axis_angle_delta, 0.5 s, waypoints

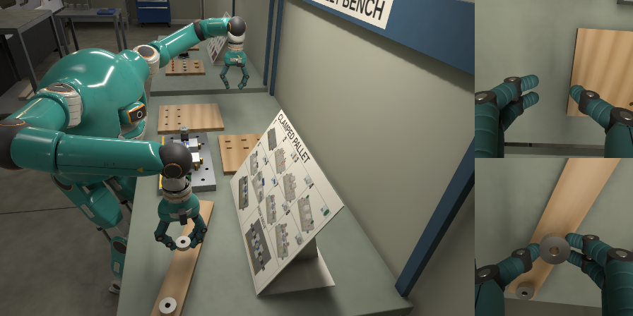R 524 -423 79, 1 0 -100, 79 61 0, 27, tips 0 -23 145, 12 21 146, -12 21 146. L 418 345 176, -1 0 -100, -90 -44 1, 36, tips 0 28 146, 12 -26 146, -12 -26 147. Base. Camera 769 -869 663, -21 80 -56, 96 28 3

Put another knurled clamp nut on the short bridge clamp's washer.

right position: -3.9 9.2 5.2; rotation: -0.01 0.01 1.00 48.6; gripper: 1.3; thumb: 0.0 1.2 -0.4; index: 0.0 -1.1 -0.3; middle: 0.0 -1.0 -0.3
left position: 0.0 0.0 0.0; gripper: 3.7; thumb: 0.0 0.0 0.0; index: 0.0 0.0 0.0; middle: 0.0 0.0 0.0
base: 0.0 0.0 0.0
